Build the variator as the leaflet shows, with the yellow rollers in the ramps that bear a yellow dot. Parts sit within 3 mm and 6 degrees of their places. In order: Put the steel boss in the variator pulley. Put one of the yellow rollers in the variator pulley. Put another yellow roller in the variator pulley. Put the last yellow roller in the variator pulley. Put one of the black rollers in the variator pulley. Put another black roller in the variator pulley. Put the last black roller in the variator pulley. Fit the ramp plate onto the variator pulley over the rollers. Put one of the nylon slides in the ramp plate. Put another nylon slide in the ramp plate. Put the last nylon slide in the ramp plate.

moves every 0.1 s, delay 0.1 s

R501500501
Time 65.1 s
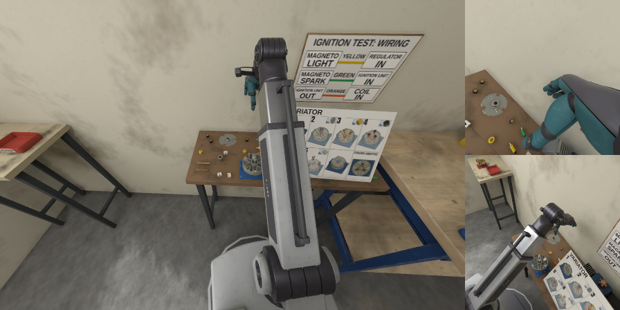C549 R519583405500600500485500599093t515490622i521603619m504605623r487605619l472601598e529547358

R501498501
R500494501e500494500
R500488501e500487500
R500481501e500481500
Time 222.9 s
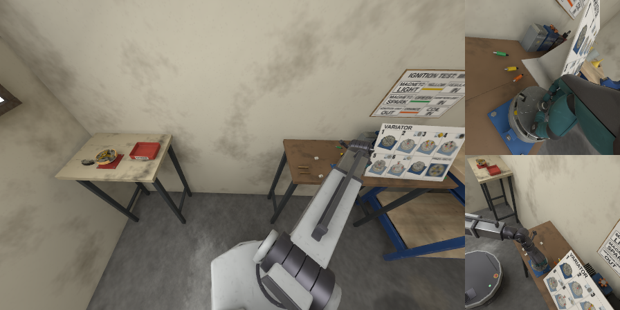C548 R667673383500600500595500531008t517528604i518566605m506536587r492531578l482532571e624622353

Rt500499500i500498499r500500499
Rt500501499i501496498m500499497r500499497l501499498
Rt500503498i501494497m500498496r500499496l502499496
Rm500498496r500499496
Rt501505498i501494497m500498496r500499496l502500496
Ri501494498m500498496r500499496l502499496
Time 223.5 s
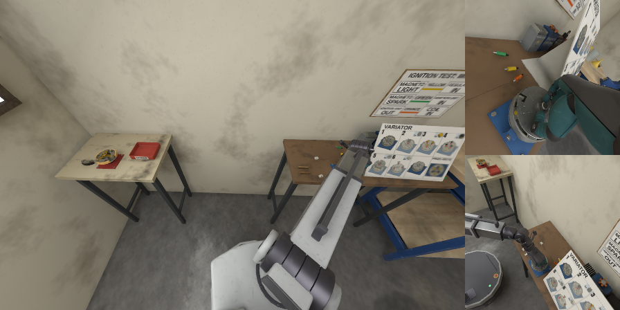C548 R667673383500600500595500531006t517528604i518565605m506535583r492530575l483531567e624622353

Rm500499496r500499496l501499496
Rm500499496r500499496l501499496
Rt500504498m500499496r500499496l501499496
R499500501500499500500m500499496r500499496
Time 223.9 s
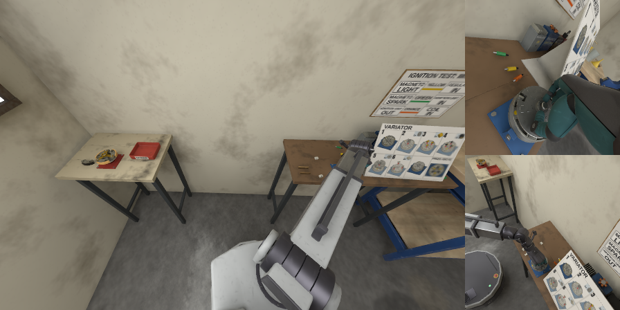C548 R667673383500600500595500531005t518529604i518565605m506533578r492529571l484530562e624622353

R500500501500496500500m500499496r500499496l500500498
R500500501500496500500m501499496r500499496
R500500501500498500500
Rm500500497r500500497l500501499
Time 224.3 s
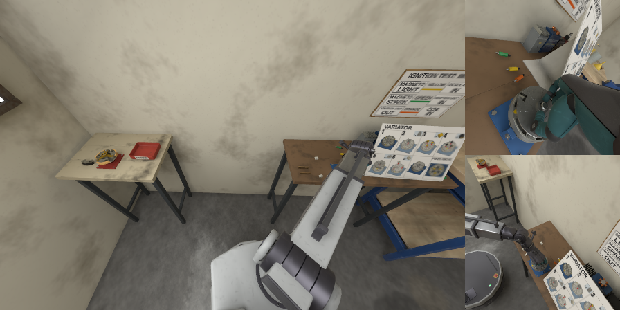C548 R667672383500600500594500535004t518529604i518565605m507532573r492528567l483530558e625622352

hold
hold
hold
R499501500500498500500m500501499r500501498
R500501500500496500500
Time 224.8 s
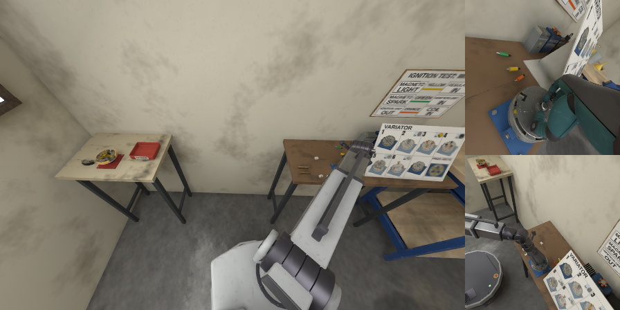C548 R667673383500600500593500537004t518529604i518565605m507532571r492528565l483531557e625622352

hold
hold
R499500501
hold
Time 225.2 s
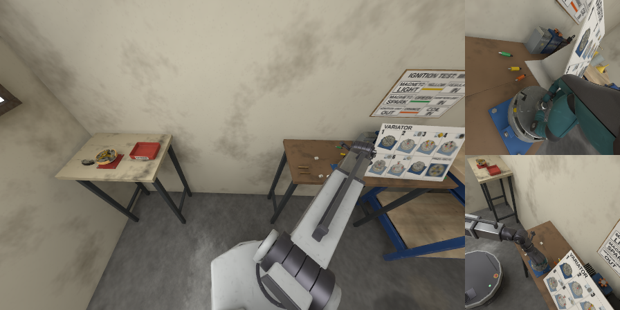C548 R667673383500600500592500539005t518529604i518565605m507533570r493529564l483531557e625622351

hold
R500500501500499500500
R500500501500498500500
hold
hold
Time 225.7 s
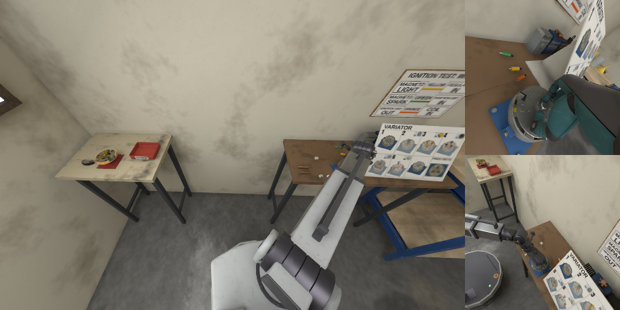C548 R667672383500600500592500540005t518529604i518565605m507533570r493529564l483531557e626622351

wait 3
Rt499502499i500497499
Rt501500500i500499500r500501500
Rt500499500i500501500r500500499
Rr500499500
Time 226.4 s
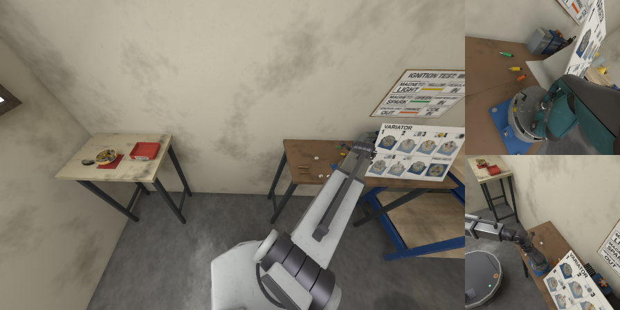C548 R667672383500600500591500540005t519529604i518566606m507533570r493529565l483531557e626622351

R499501501t500498500i500501500r500499500
Ri500501500
Rt499494501i499505500m500500501
Rt499496500i499507500m500501508r499500503l500499505
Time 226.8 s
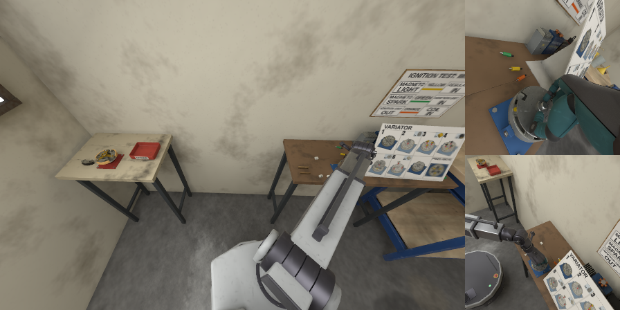C548 R667673383500600500591500540009t519526604i518568606m507533570r493528565l483531557e625622351

Ri499507500m500502509r499502507l499501509
Rt499500499i499505499m500502509r499501507l500500507
Rt499500500m500502508
Ri500499500m500502507r500501503l500501502
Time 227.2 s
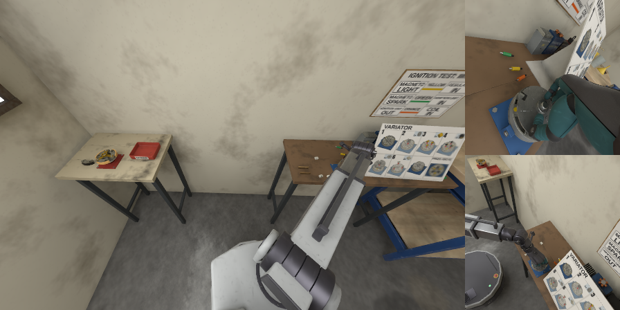C548 R667673383500600500591500540017t517523604i517575605m507535581r492529573l482530565e625622351

Ri500497500m500501506r500501503l500501503
Rr500501503
Ri500498500r499501503l500501502
R496494504499501500500t500503499i500498500l500501504
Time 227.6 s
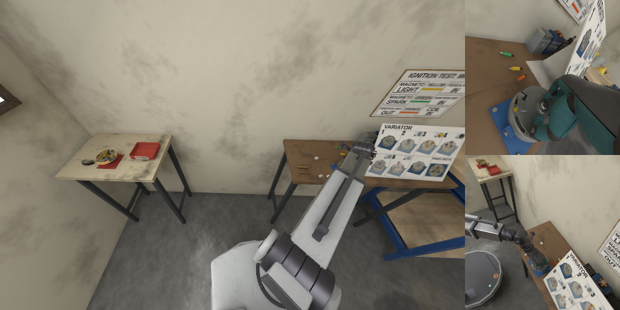C548 R667673383500600500591500540016t517523604i517573605m507536587r492530576l482531567e625622351

R490485508498502500500t500502499i500498499
R478484517497504499500t501509498i502491497m500499497r500500498l501500500
R464491527495508498500t500501500i500498500m499501500r501500500l500500501
R455501534493511498500t501505499i501494499m500500499r500500498l501500500
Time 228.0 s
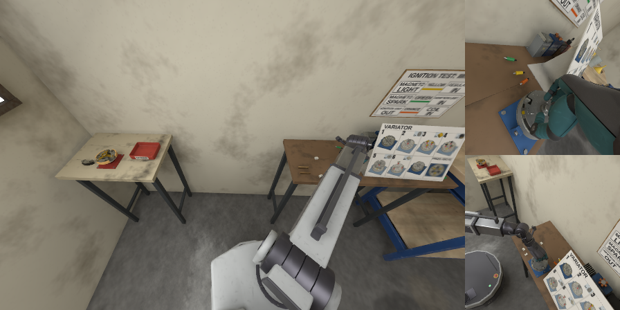C548 R658668389501600496594500534007t517529603i518567603m507535585r491531577l482532569e617617359

R453509536492513498500t500497501i499503502m500501502r500500501l500501502
R454516535491513499500
R457522532492512499500
R467525526493510499500l500500501
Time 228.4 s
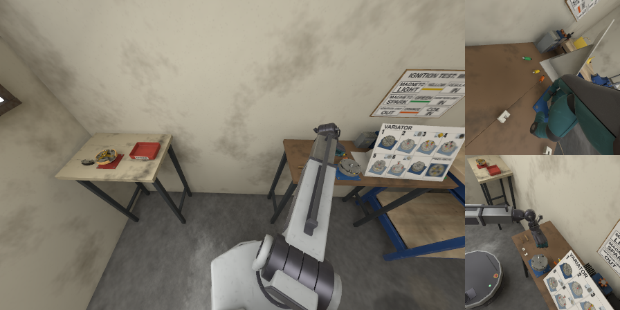C548 R639674403502599484599501515011t517526604i517569605m507536587r491531579l482532570e599623381

R480525516495507499500
R491519508497504500500
R496509503
hold
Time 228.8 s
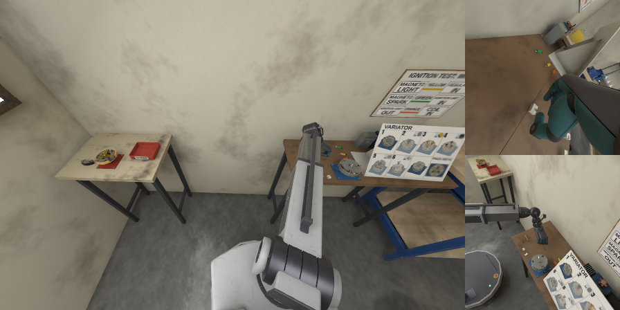C549 R633681407502598479600500508012t517526604i517570605m507536587r491531579l482532570e595629389

hold
hold
hold
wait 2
R500509501
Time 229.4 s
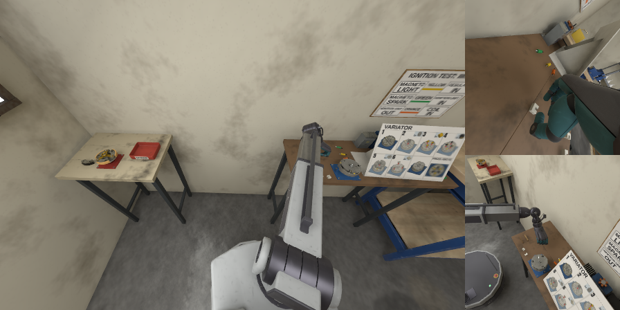C549 R633681407501598479600501508012t517526604i517570605m507536587r491531579l482532570e595629389

R501517501501500500500
R501516500
R500511500
hold
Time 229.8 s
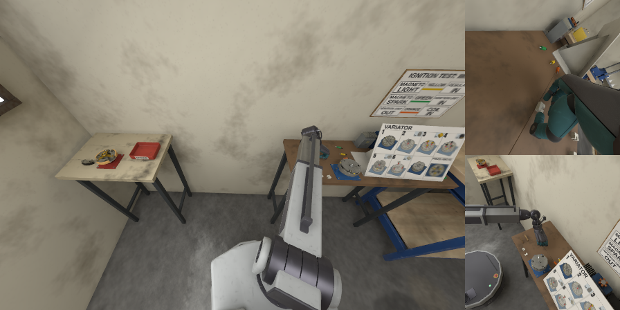C549 R633687407501598480600500508012t517526604i517570605m507536587r491531579l482532570e595635389

hold
hold
Rt500503500i500496500
Rt500505500i501495499
Ri501495499
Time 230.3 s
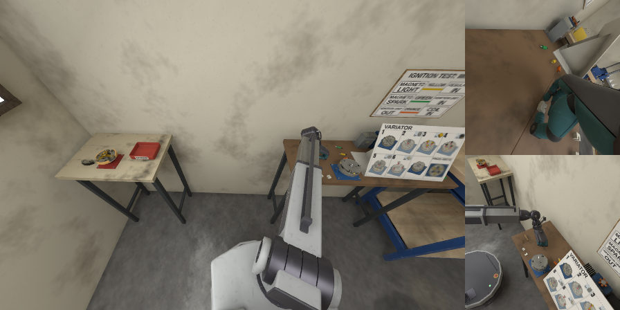C549 R633688407501598480600500508008t517528604i518567605m507536587r491531579l482532570e595635389

Ri501495499
Rt500502500
hold
Rt500498500i500499500r500500499
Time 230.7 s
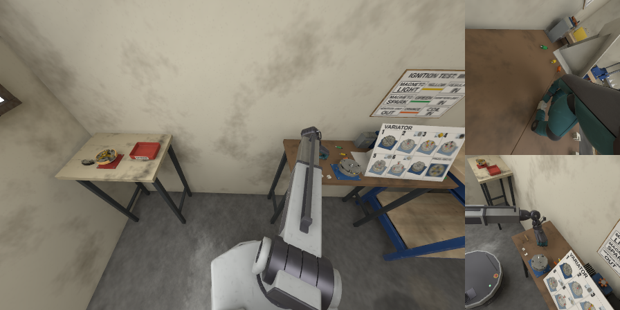C549 R633688407501598480600500508003t517531604i518563605m507536587r491531579l482532570e595635389

Rt500500499i500497499m500499497r500499497l501500498
Rm500498496r500499496l502499496
Rt500503499i500496499m500498496r500499496
Rt501503499i501497499m500498496r500499496l501499496
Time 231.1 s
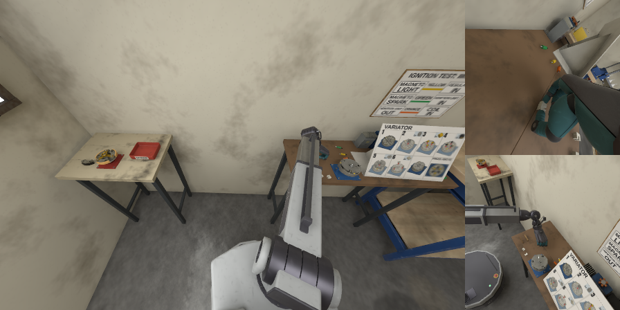C549 R633688407501598480600500508002t517531604i518561604m507535583r491530576l483531567e595635389

Rt501503499m500498496r500499496l501499497
Rt500503499i501496498m500498496r500499496l501500497
R501492500499498500500m500499496r500499496l501500498
R504478498499495500500r500499496l500500498
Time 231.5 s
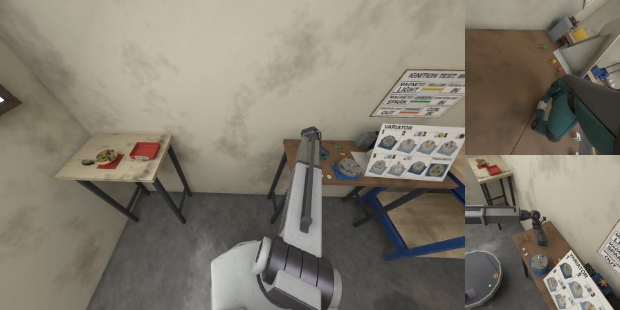C549 R633687407501598479600501509000t518532604i519562605m507533579r492529572l483531563e595635389

R514465493499486500500i500496498r500500497
R529458485498474500500t500501499i500497499m500501499l500500501
R540462479497465501500t499500499m500501501r500501500
R547471475497460501500i501498499m500501503r500501501l500501503
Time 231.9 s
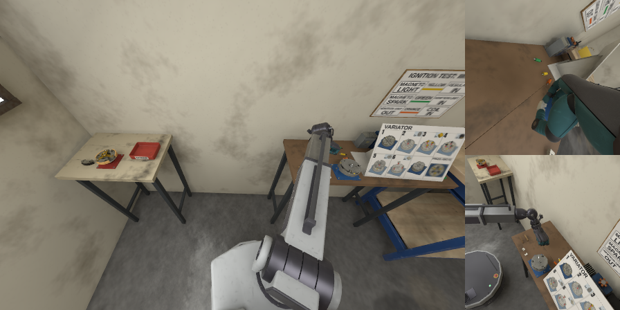C549 R645671401508597478590502543000t518532604i518562605m507533577r492529570l483530562e604620376

R550480473497459500500m500501504r500501502l500501504
R550487473498459500500t500501499i500497498
R549494474498459500500t500502499i500496498m500501500l501500501
R547501475497460500500t501502499m500500498r500499497l501500499
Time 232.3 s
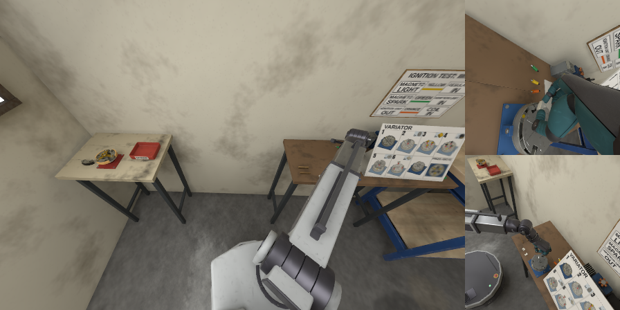C548 R664664391518596481556506583001t517532604i518562605m507534581r492530573l482531565e622615360

R538509480498465500500i501496498m500499497r500499496l501500498
R524515487499473501500m500499497l501500498
R512514494499483501500r500500497
R505508498t499501499
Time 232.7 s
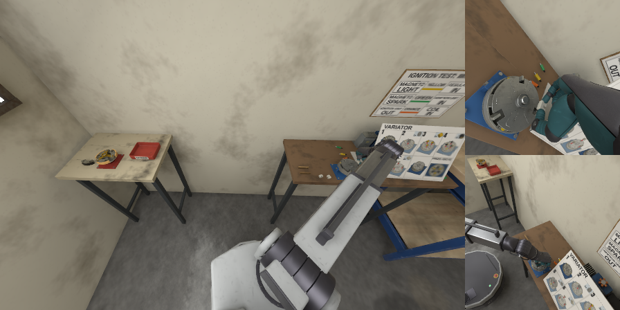C548 R678669384525596489510508599000t518532604i519562605m507533577r492529570l483531562e646618347

Ri500497498m500500501r500500499l501500501
Ri500497499r499500500l500500502
Rt500500499m500501502r499500501
Rt500501499i501496498
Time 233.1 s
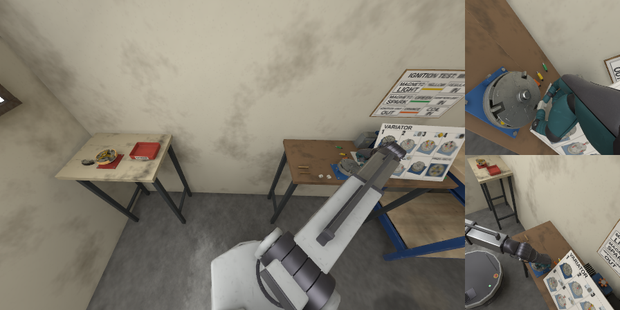C548 R679670383525596490509508599001t517532604i518562605m507533578r492530570l482531563e647618346

Rm499500500r500500499
Rt500502499m500500499r500500498l501500500
Rm500499498r500500497l501500499
Rr500500497
